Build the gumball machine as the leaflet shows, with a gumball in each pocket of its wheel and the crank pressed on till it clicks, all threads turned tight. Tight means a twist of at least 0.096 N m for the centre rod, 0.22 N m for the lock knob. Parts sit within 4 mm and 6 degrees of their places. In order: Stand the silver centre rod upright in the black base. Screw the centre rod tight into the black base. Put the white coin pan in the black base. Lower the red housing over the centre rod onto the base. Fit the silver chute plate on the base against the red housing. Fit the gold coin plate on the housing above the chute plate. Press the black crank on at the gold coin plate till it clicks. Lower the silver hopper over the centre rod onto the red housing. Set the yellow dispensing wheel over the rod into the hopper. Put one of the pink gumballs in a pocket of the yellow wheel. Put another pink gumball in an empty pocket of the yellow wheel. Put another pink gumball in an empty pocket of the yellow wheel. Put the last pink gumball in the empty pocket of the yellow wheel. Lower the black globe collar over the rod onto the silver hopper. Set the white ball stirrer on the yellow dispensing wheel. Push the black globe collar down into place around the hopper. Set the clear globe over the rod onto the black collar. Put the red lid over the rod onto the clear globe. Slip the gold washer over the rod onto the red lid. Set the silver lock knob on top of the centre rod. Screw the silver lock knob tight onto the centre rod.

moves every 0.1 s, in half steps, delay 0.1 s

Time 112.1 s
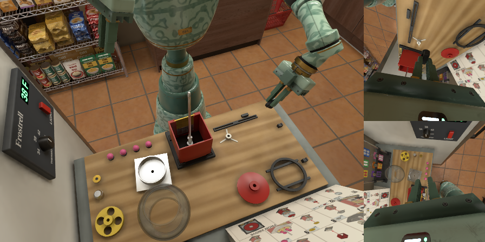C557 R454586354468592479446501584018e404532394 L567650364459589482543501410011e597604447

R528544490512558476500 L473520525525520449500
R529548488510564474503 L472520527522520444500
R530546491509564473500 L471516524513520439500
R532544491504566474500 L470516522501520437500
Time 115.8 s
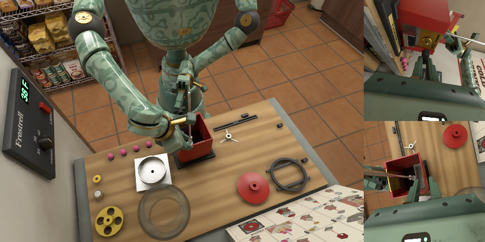C557 R500661332544588516533500406024e436589380 L490672373478500403500400500011e557627443

R518556510499498502500
R517550507497498501500
R512540508
R508530507
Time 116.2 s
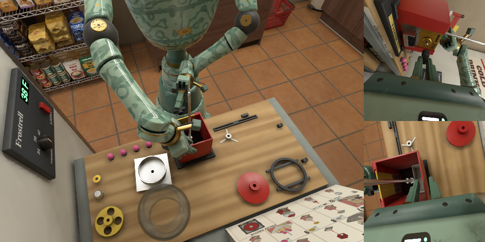C557 R503670333544589515534500406024e442595382 L490672373478500403500400500011e557627443

R505516504
hold
hold
R500498500500500500476
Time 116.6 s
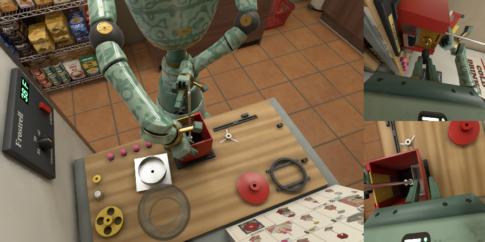C557 R504672334544589515534499406024e444597383 L490672373478500403500400500011e557627443

hold
hold
hold
hold
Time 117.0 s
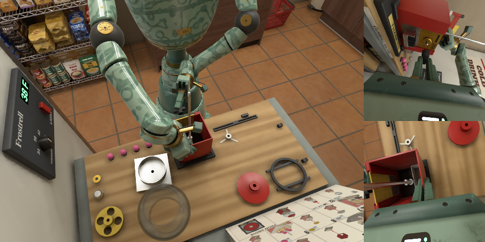C557 R503672333544589516534500406004e445597383 L490672373478500403500400500011e557627443

hold
L504500489
L507502477498498499500
L507500473
L505500478
L506500483
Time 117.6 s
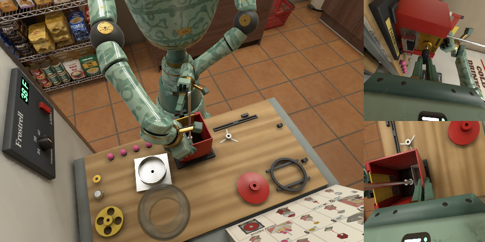C557 R503672333544589516534500406004e445597383 L491672369479499402500400501011e555627442

L506500487
hold
hold
hold
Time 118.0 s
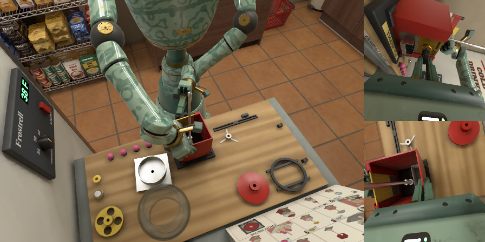C557 R504672333544589516534500406004e445597383 L492672367479499402500400501011e555626441

hold
L501498498501500498500
L502498494
R499500502 L503498490
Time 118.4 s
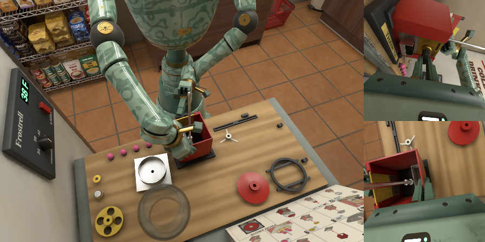C557 R503672333544589516534500406004e445597383 L493672366479500402499400500011e555626441

R499500504 L503498490
R498500506 L502500492
R499500508 L504500489
L504498487
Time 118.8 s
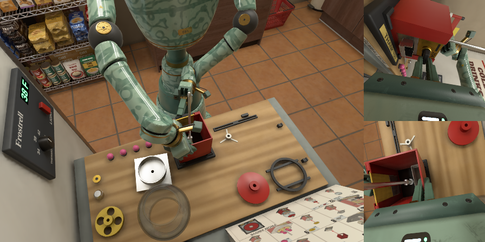C557 R503672334544589515534499406004e443597383 L493672365479499402499400501011e555626441

hold
hold
R499502508 L506498483
R499502510 L506498481
L507498479
